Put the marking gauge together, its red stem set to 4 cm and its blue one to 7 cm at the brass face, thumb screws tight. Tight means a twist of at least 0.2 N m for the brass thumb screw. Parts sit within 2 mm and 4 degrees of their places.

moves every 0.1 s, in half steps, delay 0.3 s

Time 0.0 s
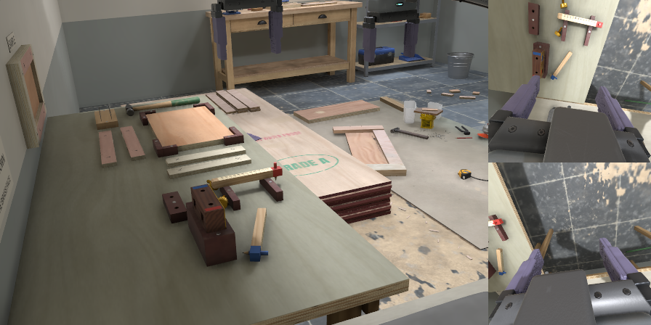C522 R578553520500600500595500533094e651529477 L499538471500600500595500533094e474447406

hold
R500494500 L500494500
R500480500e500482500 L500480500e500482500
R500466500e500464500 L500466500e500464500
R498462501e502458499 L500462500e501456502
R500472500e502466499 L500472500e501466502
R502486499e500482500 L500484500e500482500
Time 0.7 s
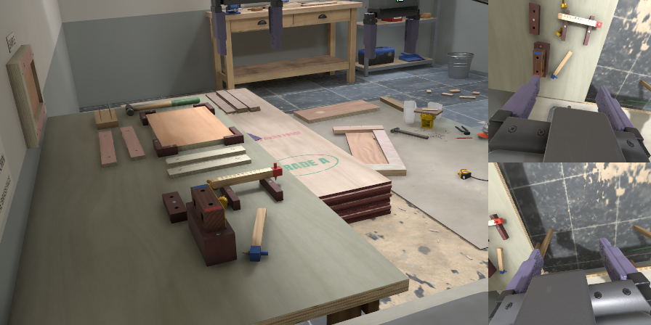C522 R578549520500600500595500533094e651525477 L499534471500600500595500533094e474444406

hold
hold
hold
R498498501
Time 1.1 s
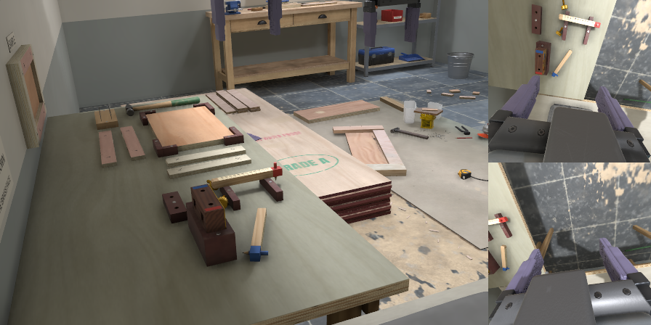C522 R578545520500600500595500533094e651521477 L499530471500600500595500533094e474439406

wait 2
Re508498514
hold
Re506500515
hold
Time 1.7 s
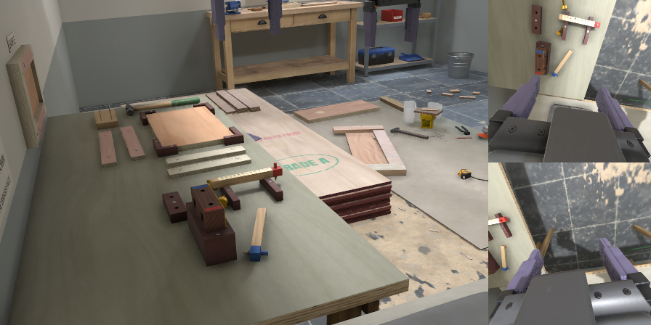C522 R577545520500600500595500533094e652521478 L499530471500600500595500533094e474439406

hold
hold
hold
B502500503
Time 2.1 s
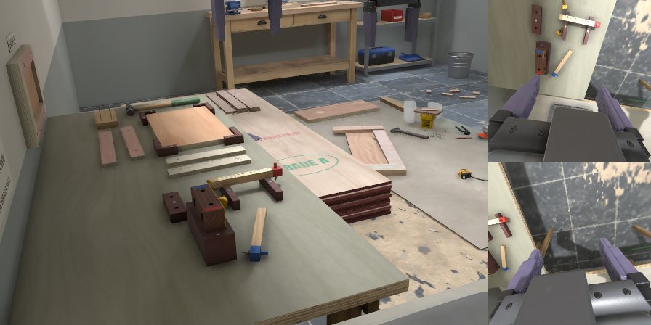C522 R578545520500600500595500533094e652521480 L499530471500600500595500533094e474439406

B504499510
B507499517
B511499524
B514499530
B516498536
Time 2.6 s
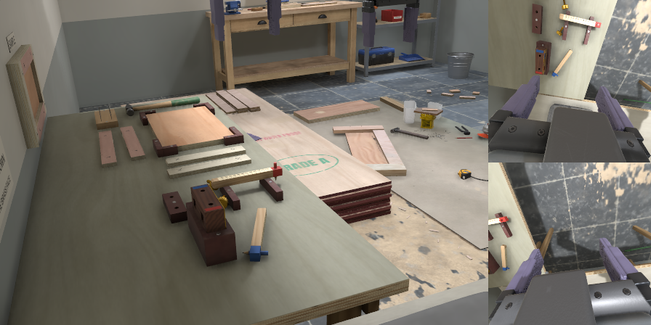C522 R576545521500600500594500534094e651521483 L498530469500600500594500535094e474439404

B519498542
B522498549
B524498554
B526498559
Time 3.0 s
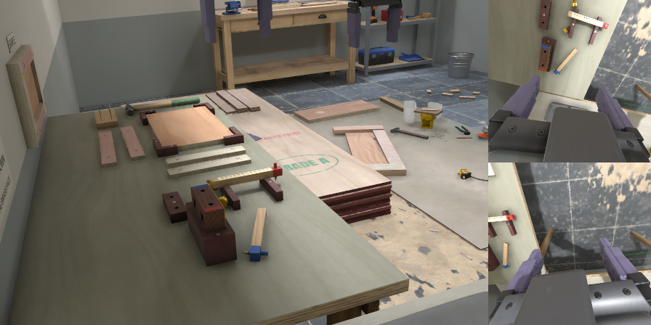C522 R565545522500600500590500544094e643521493 L493530463500600500590500544094e476439395

B528498563
B531498568
B532498572
B533499575
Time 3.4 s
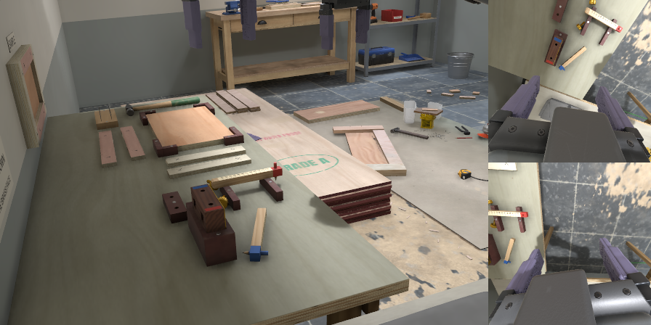C522 R548545522500600500581500558094e628520507 L486530452500600500581500558094e482439381

B535499577
B536498579
B536498581
B537498583
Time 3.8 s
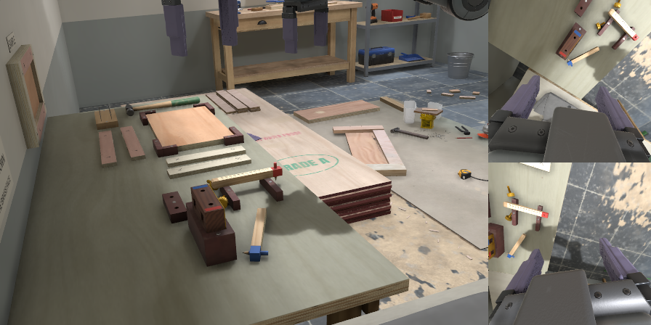C522 R525545517500600500566500575094e606520521 L481530435500600500566500575094e492439365

B537498583
B537498583
B537498582
B536498580
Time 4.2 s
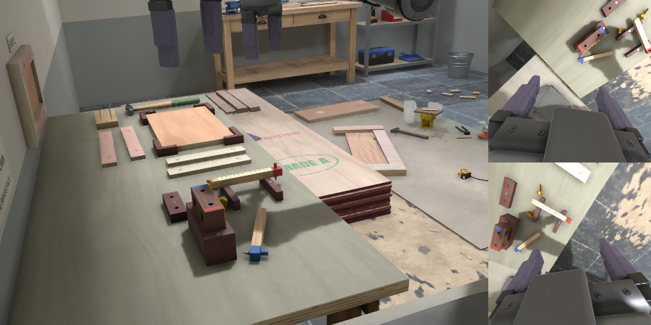C522 R501545506500600500545500589094e579520530 L479530416500600500545500589094e508439351

B535498579
B534498577
B533498574
B531498570
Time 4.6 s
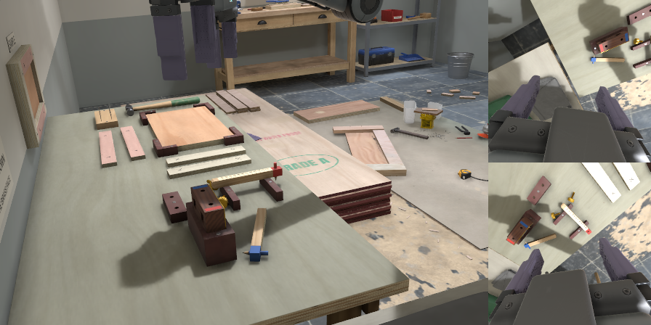C522 R480545490500600500521500598094e550520533 L482530397500600500521500598094e526439341

B530498566
B528498561
B525498557
B523498552
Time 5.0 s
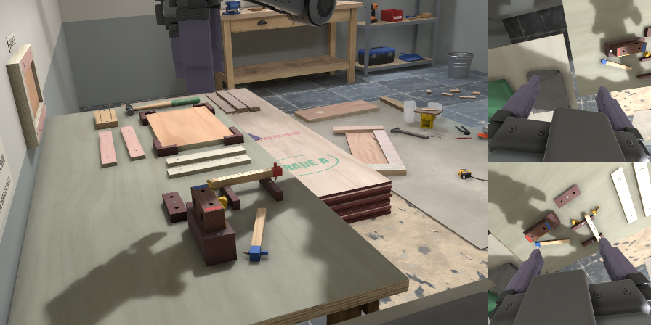C522 R466545471500600500499500600094e525520528 L488530380500600500499500600094e544439336

B521498546
B518499540
B515499534
B512499528
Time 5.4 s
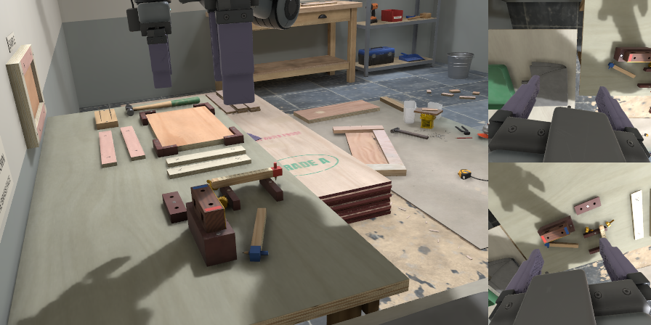C522 R459545455500600500482500598094e508520522 L496530369500600500482500598094e557439335

B509499521
B506499514
B504499507
hold
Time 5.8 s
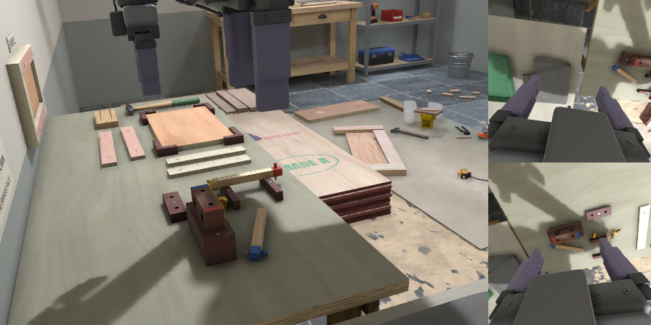C522 R455545445500600500472500596094e499520517 L501530364500600500472500596094e565439336

hold
hold
hold
R496500501501500502500
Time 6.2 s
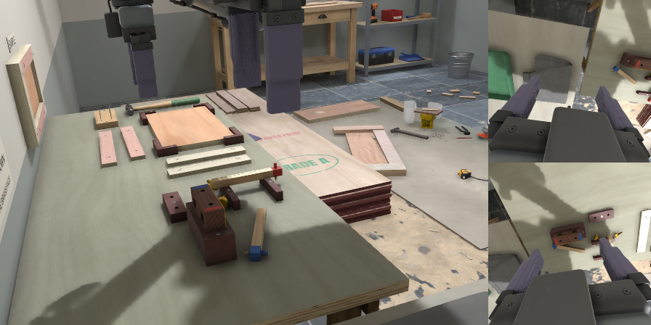C522 R455545443500600500470500596094e497521517 L502530363500600500470500596094e566439336

R493502504500498506500
R485506506499494513500
R478508510501492518500
R471510514501490525500
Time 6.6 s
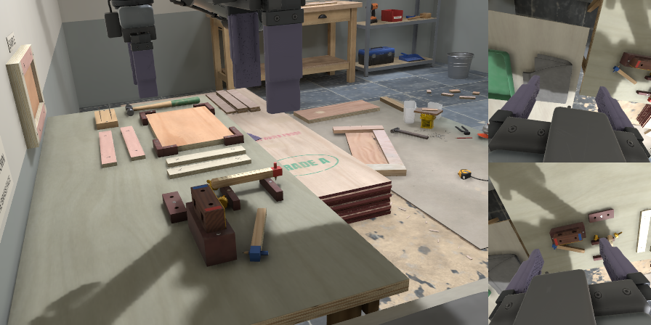C522 R454545443499600500470500595094e497521518 L502530363500600500470500596094e566439336

R467512517500484529500
R468514519500480531500
R470514519498476532500
R475516521498472532500
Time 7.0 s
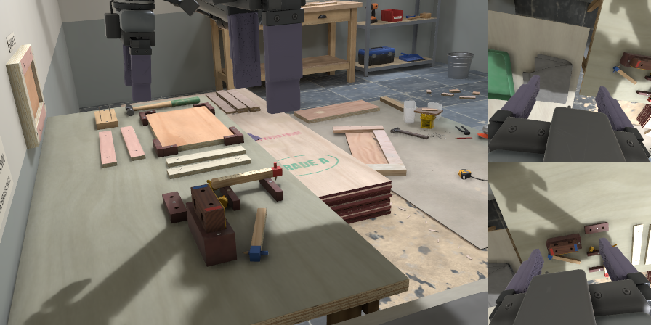C522 R449547446483599500464494593094e492521527 L502530363500600500470500596094e566439336

R485522527498468530500
R496528530499466527500
R509534535499462521500
R522538542498460515500
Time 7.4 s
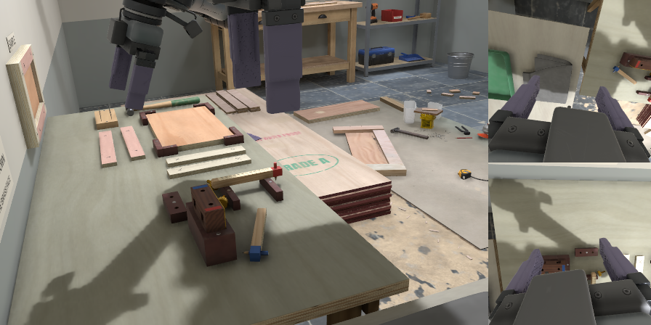C522 R443550450460591493449484584094e484518543 L502530363500600500470500596094e566439336

R537544552500460508500e476460594
R546546564502462501500e475452592
R557548574505464495500e485448589
R568550583505466488500e492446585
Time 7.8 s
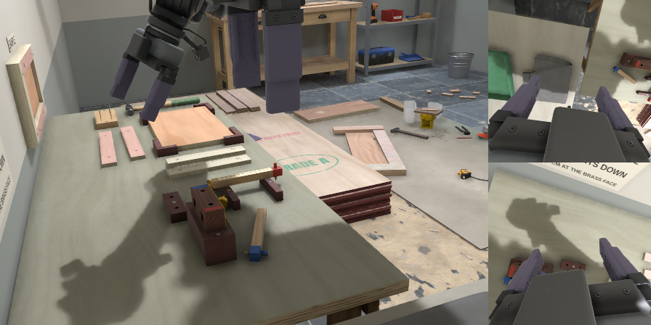C522 R446558459451585479429476567094e476511563 L502530363500600500470500596094e566439336

R572546590506470484500e496446578
R573538592507474479500e500446570
R575532592506480478500e502446562
R571526586506484478500e502448553
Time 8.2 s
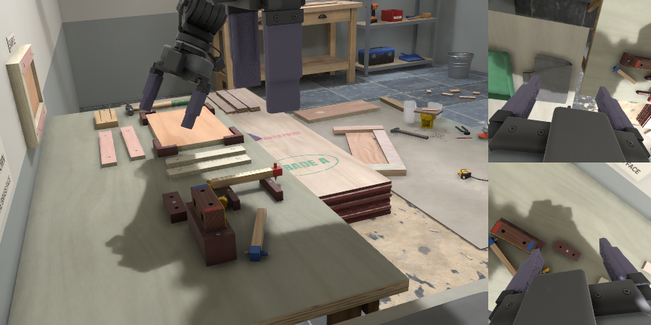C522 R460569476462588470413478544094e473498582 L502530363500600500470500596094e566439336

R563518578507488479500e504456545
R554510568507492481500e506462536
R546506554506494484500e505470526
R533504539503496489500e503476518
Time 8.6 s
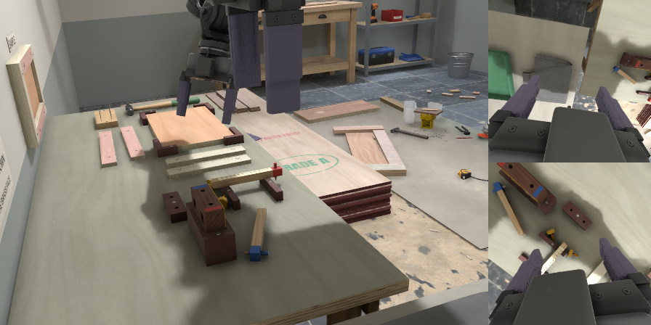C522 R475575496481594470405491530094e474487595 L502530363500600500470500596094e566439336

R518502522502498493500
R506500509
hold
hold
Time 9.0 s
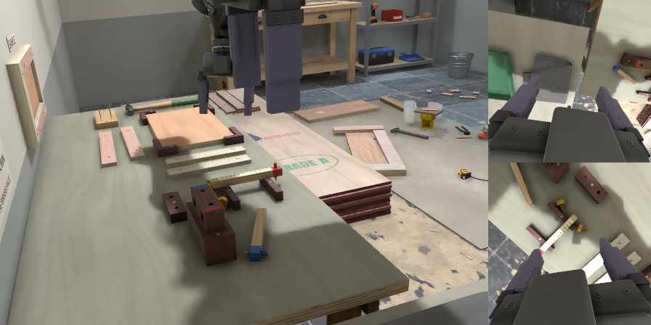C522 R484576507492596473403500526094e475482599 L502530363500600500470500596094e566439336

hold
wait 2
L499504502500502500500
L497508505501506502500
L496512507501508504500
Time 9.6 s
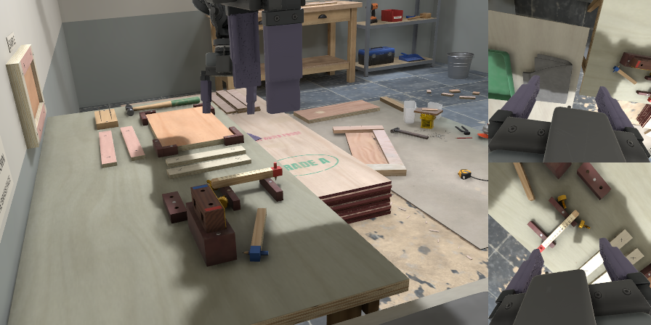C522 R485576507493596473403500526094e475482599 L502530363500600500470500596094e566439336

L494514510501510504500
L492520515501514504500
L491524519503516503500
Re499500498 L489526522504518505500e491508498
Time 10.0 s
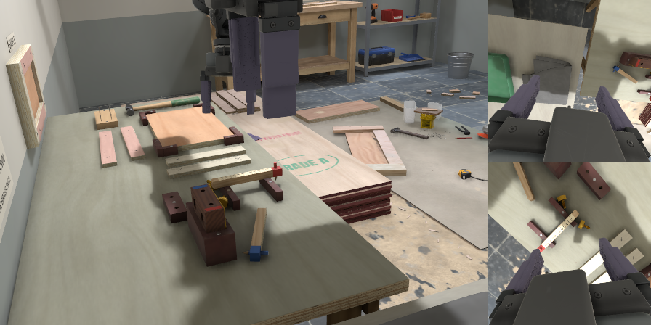C522 R485576507493596473403500526094e475482599 L501532364498600500475499597094e565439336

L490530523502520508500e496512499
L491534529502522508500e493510498
L491536534505522509500e489510499
Re500500500 L492538538505522509500e487514499
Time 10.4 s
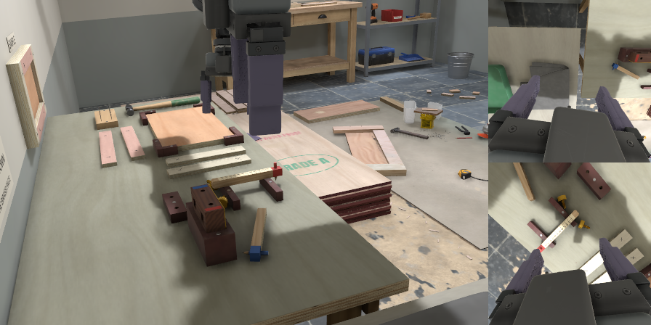C522 R485576507493596473403500526094e475482599 L499537368495600503488497599094e562440335

L493538541503524510500e487518499
L494540545503524512500e488520501
L496540547505524511500e492522500
L499540548505524511500e490526503
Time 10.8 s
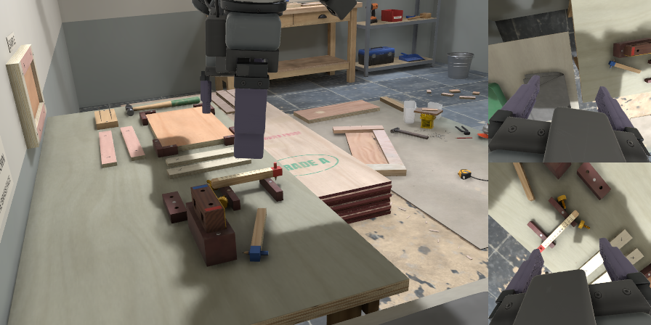C522 R485576507493596473403500526094e475482599 L497545376489599506505494600094e559443335

L502540551504522514500e494526502
L505540555504520514500e493530504
L508538554505518511500e495530504
L510534553503518512500e497532505
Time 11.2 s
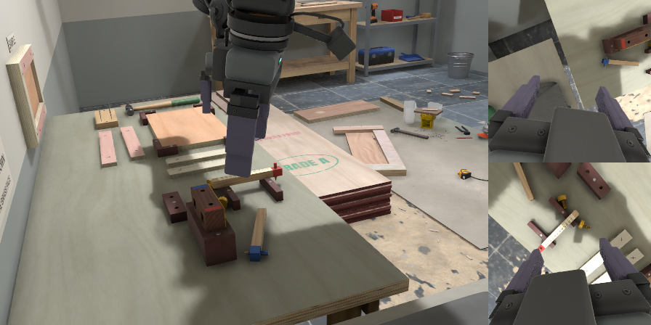C522 R485576507493596473403500526094e475482599 L496555387483598512524492597094e556449335

L512532551503516512500e498532507
L516530550503512510500e500532506
L517528547501510510500e504534507
L520526544500510508500e510536508
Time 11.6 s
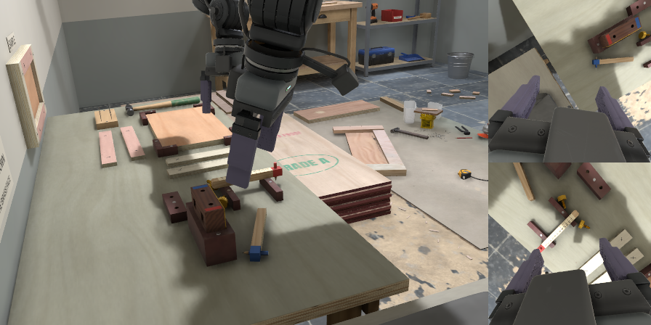C522 R485576507493596473403500526094e475482599 L498563399476596517539493592094e555456336

L523524539500508506500e511534509
L522520535500506506500e511530509
L523518533499504504500e513528509
L524518529499504502500e515530510
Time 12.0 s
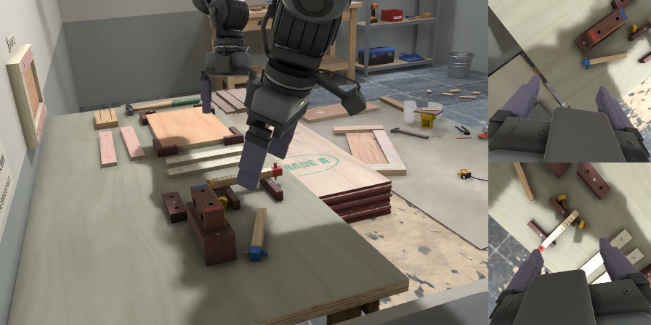C522 R485576507493596473403500526094e475482599 L502569409472594520546495589094e556464338

L523516525499502502500e515524508
L522512521499502502500e513520509
L521510517e513518509
L518508514498500501500e512516507
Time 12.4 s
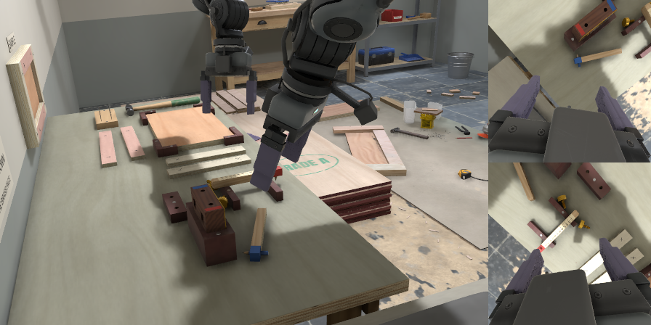C522 R485576507493596473403500526094e475482599 L507573416470593520549497587094e559470340

L515508510496500501500e510514508
L513506509e508512506
L510504506e505508505
L505502503e505504503
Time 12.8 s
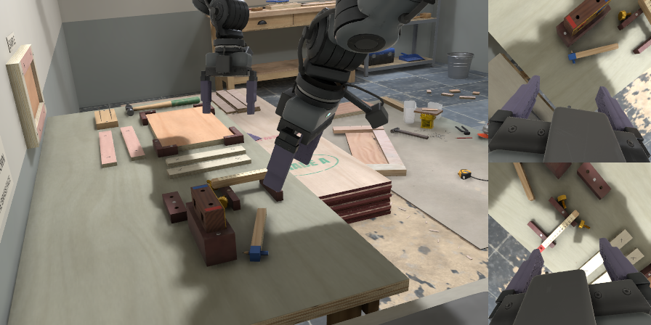C522 R485576507493596473403500526094e475481599 L512575419469593519550499587094e562473342

L502500501
hold
hold
hold
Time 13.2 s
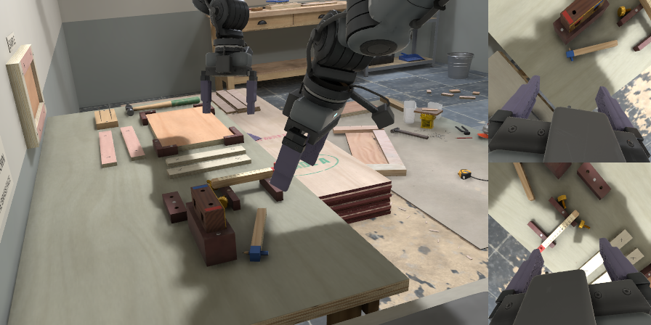C522 R485576507493596473403500526094e475481599 L513576420469593518550500587094e563474343

R512518499506470507460
R526536497512438513460
R531542494515422517460
R529542494515416517500
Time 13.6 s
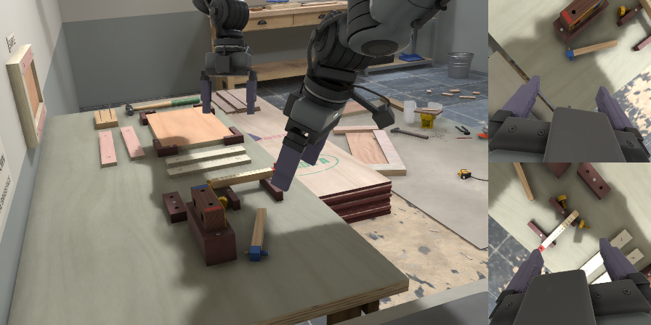C522 R486578507493596475401498517094e475483598 L514576421469593518550500587094e563474343

R530540496516412514463e475528453
R530540496516410512500e469526446
R528540497515410510500e470526444
R531538498515410508500e472526441
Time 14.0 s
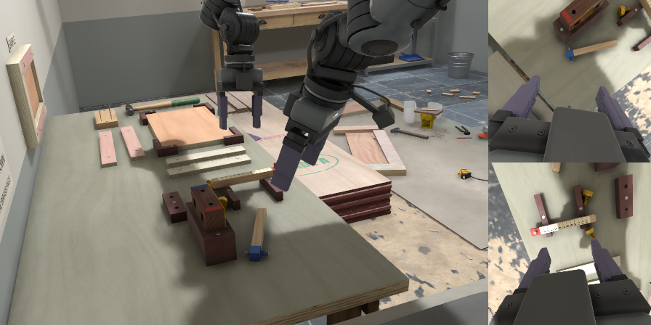C522 R493587506495598482412488455055e471490589 L514576421469593518550500587094e563474343

R530538496514410507500e472524435
R528540497514412505500e475524430
R528540497513414503500e476522428
R528538497511420501500e481520429
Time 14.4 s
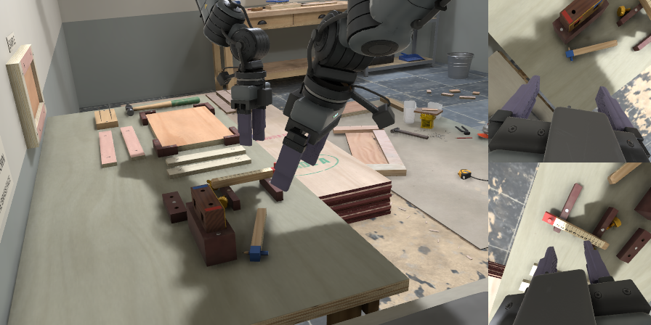C522 R499596505498600491462491408046e465495576 L514576421469593518550500587094e563474343

R526532495508434500500e487516437
R520526497506452500500
R512514499504474499500
R504504501
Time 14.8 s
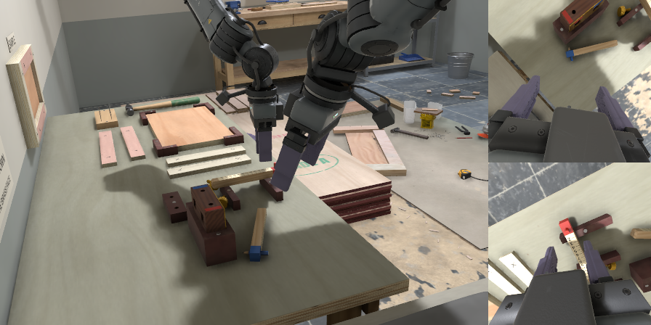C522 R505604504499600499522499402046e460499561 L514576420469593518550500587094e563474343

hold
hold
R499516498
R499532498500502500500
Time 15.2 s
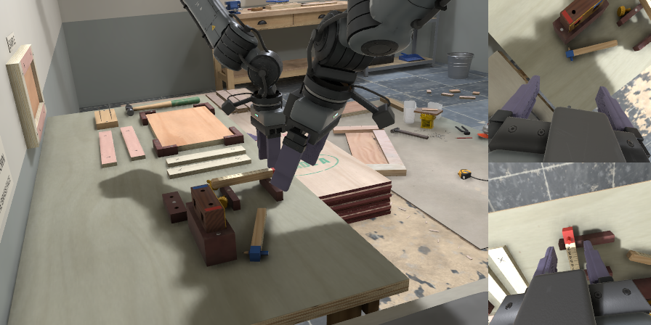C522 R507606504500600500533500406046e460500557 L514576421469593518550500587094e563474343

R501536498
R502530499
R500518500
R498506501
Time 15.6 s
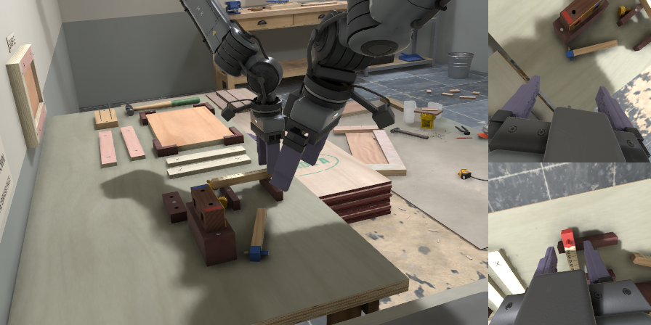C522 R507612504500600500532500405046e461502556 L514576420469593518550500587094e563474343

hold
R500500500500500500460
R500500500500500500460
R500500500500500500460
hold
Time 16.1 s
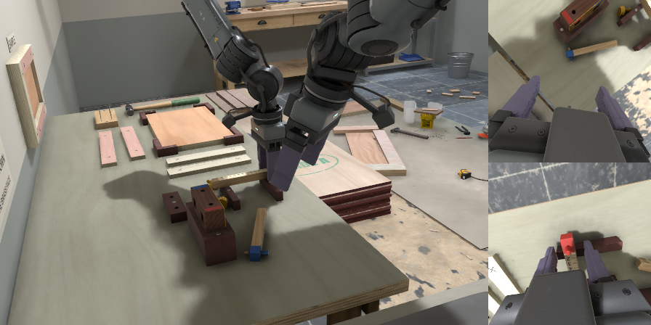C522 R506614504500600500532500405046e462503555 L514576421469593518550500587094e563474343

hold
R500500500500500500461
hold
hold
hold
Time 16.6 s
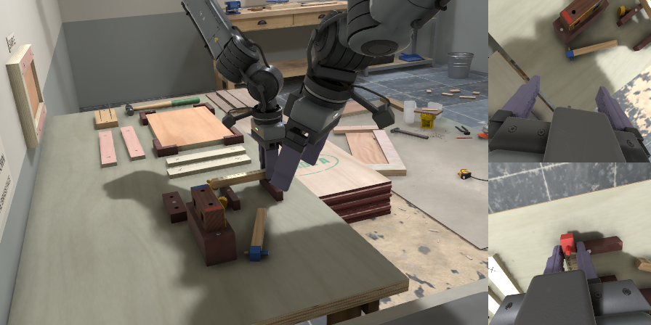C522 R506614504500600500532500405018e462503555 L514576421469593518550500587094e563474343

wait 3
R500480500
R501462496
R504464482
R508474462
R516478436
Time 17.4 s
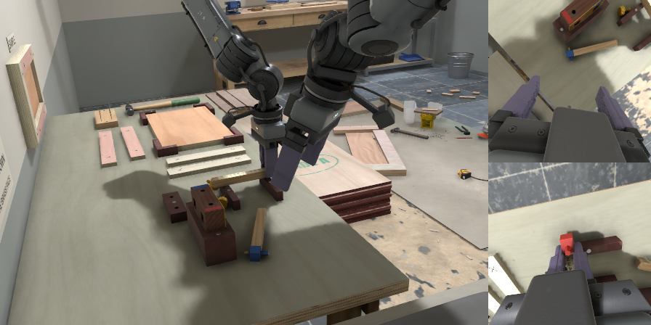C522 R507611504500600500532500405017e461502556 L514576420469593518550500587094e563474343

R519480416
R522484405e525532418
R523488401
R522492399
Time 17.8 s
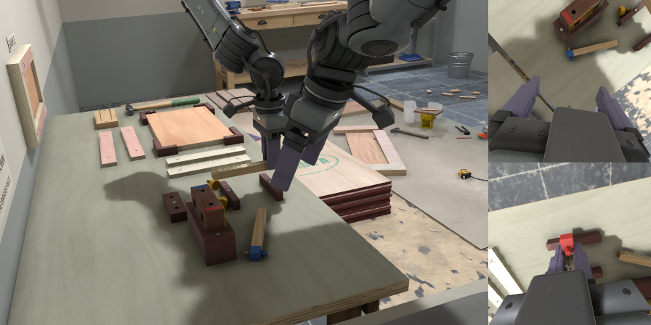C522 R509605494500600500532500405017e464506548 L514576421469593518550500587094e563474343

R522494399
R521498403
R521504409
R517508427
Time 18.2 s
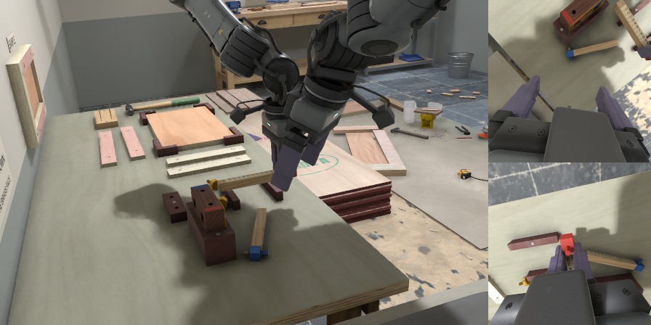C522 R514603471500600500532500405017e472512528 L514576421469593518550500587094e563474343

R512508445
R505506472
hold
hold
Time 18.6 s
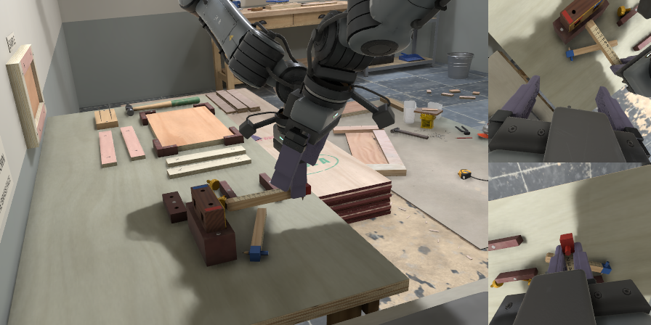C522 R518604453500600501532501405017e479512513 L514576420469593518550500587094e563474343

hold
R489500497498498499500
R478500494
R473498493
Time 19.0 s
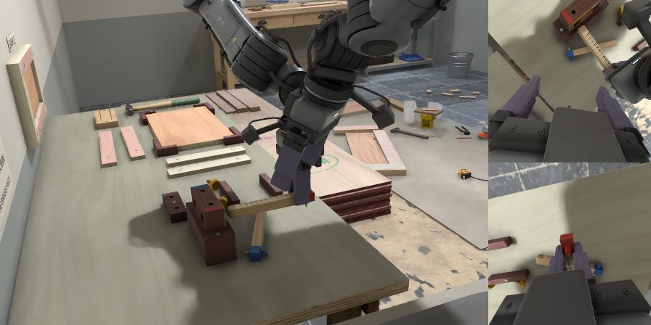C522 R518605451500600500532500405017e479512512 L514576421469593518550500587094e563474343

R473498491
R461500488
R445502482
R436500478
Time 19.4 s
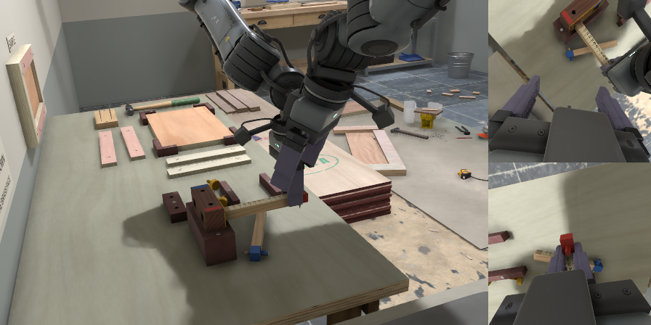C522 R514604450501600499533499406017e477511513 L514576421469593518550500587094e563474343

R434500479
R434500479
R436500478
R448500483
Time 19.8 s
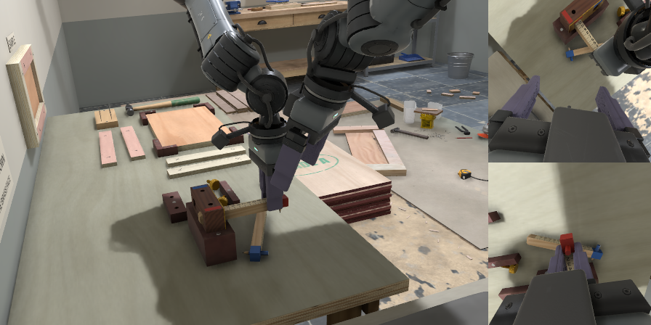C522 R502604446501600499533499406017e472507510 L514576420469593518550500587094e563474343

R463500487
R482500495
hold
R500500500
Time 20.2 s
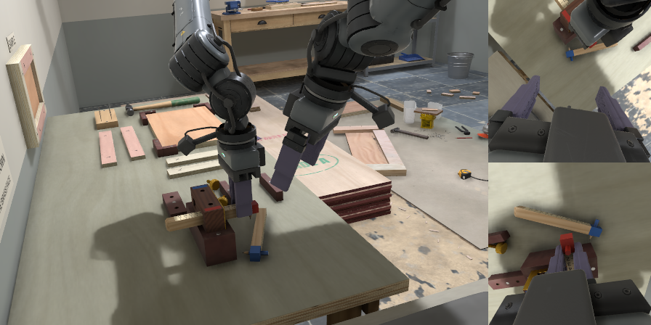C522 R489604441501600499533499406017e469504508 L514576420469593518550500587094e563474343

hold
R500502500500500500521
hold
hold
hold
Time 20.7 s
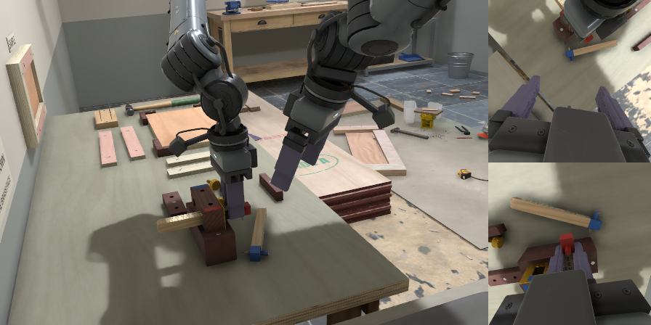C522 R488604441501600499533499406017e469504508 L514576421469593518550500587094e563474343

hold
hold
hold
hold
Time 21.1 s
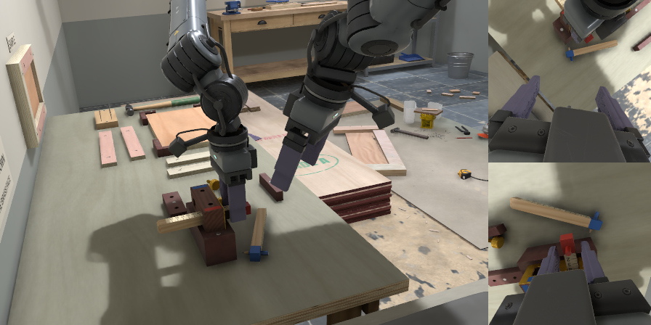C522 R488605441501600499533499406038e469504508 L514576421469593518550500587094e563474343

R500472500
R500446500500500500508
R497446503
R498460507
R495482526500502500500
R491502550502506501500
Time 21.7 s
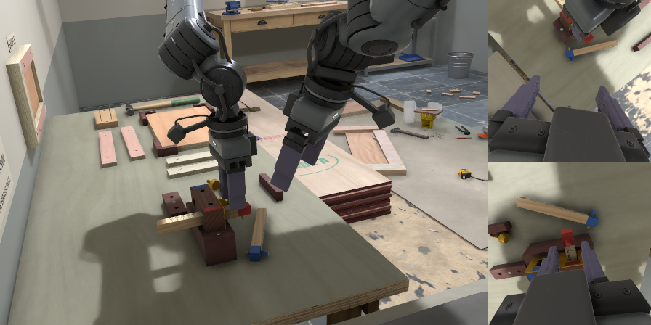C522 R488596441501600499533499406038e466503509 L514576420469593518550500587094e563474343

R486518578508526506500
R483526596511546511500
R479530605513562519500
R477532606515570523500
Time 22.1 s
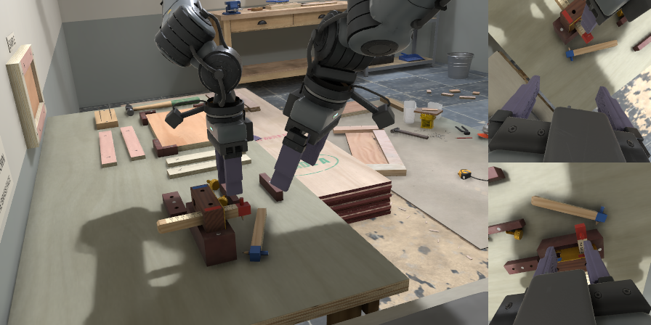C522 R486595452498600502524502403046e464504518 L514576420469593518550500587094e563474343

R478534603514574527500
R479534605512574530500
R480532603509570533500
R479530597505564534500
